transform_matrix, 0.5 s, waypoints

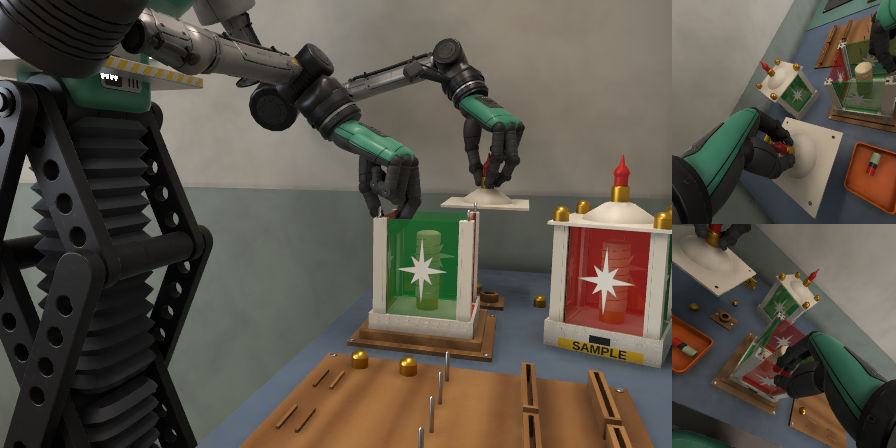R 372 80 940, 5 0 -100, 100 0 5, 0, tips 15 37 124, 24 52 126, 6 52 126, -10 43 56, -22 42 50. L 482 289 992, 0 2 -100, -77 64 1, 12, tips 15 -32 124, 23 -58 126, 6 -60 125, -10 -43 56, -22 -42 51. Base. Camera 523 -604 1028, -31 94 -13, 95 31 0
right matrix: -0.002 0.999 0.049 0.372 1.000 0.002 0.002 0.080 0.002 0.049 -0.999 0.940; gripper: 0.000; thumb: 0.015 0.037 0.124; index: 0.024 0.052 0.126; middle: 0.006 0.052 0.126; ring: -0.010 0.043 0.056; little: -0.022 0.042 0.050
left matrix: -0.641 -0.767 -0.001 0.482 -0.767 0.641 0.018 0.289 -0.013 0.012 -1.000 0.992; gripper: 0.012; thumb: 0.015 -0.032 0.124; index: 0.023 -0.058 0.126; middle: 0.006 -0.060 0.125; ring: -0.010 -0.043 0.056; little: -0.022 -0.042 0.051
base: 0.000 0.000 0.000

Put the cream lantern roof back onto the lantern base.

right matrix: -0.002 0.999 0.049 0.372 1.000 0.002 0.002 0.080 0.002 0.049 -0.999 0.969; gripper: 0.019; thumb: 0.015 0.028 0.124; index: 0.023 0.064 0.125; middle: 0.006 0.065 0.126; ring: -0.010 0.043 0.059; little: -0.021 0.039 0.053
left matrix: -0.641 -0.767 -0.001 0.475 -0.767 0.641 0.018 0.283 -0.013 0.012 -1.000 0.999; gripper: 0.000; thumb: 0.017 -0.046 0.120; index: 0.022 -0.050 0.123; middle: 0.006 -0.054 0.123; little: -0.021 -0.041 0.051
